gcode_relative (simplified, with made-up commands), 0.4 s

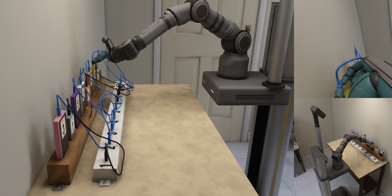R 694 61 1002, 88 -8 -47, -7 -100 5, 2, tips 15 28 91, 16 48 92, 5 37 54. Base. Camera 496 1228 1243, -3 -94 -33, -100 3 1

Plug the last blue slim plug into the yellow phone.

G91 G1 X-1.1 Y0.3 Z-3.6 A2.4 B-0.1 C0.5 S0.3
